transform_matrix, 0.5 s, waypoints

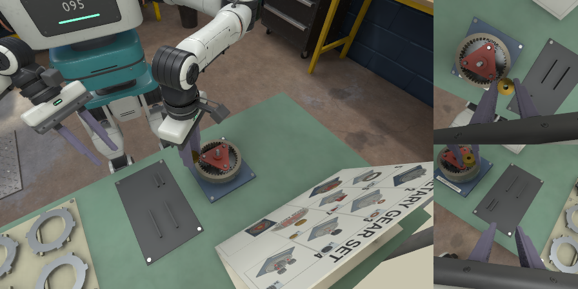R 448 -56 119, 43 27 -86, 54 -84 0, 40. L 536 141 99, 0 0 -100, 70 -72 0, 33. Camera 863 72 591, -55 23 -81, 41 91 -2
right matrix: 0.729 0.536 0.425 0.448 0.464 -0.844 0.268 -0.056 0.503 0.002 -0.864 0.119; gripper: 0.040
left matrix: 0.716 0.698 0.002 0.536 0.698 -0.716 -0.002 0.141 0.000 0.002 -1.000 0.099; gripper: 0.033

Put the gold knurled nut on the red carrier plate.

right matrix: 0.729 0.536 0.426 0.448 0.464 -0.844 0.267 -0.056 0.503 0.003 -0.865 0.119
left matrix: 0.507 0.862 0.003 0.540 0.862 -0.507 0.004 0.210 0.005 0.001 -1.000 0.105; gripper: 0.000
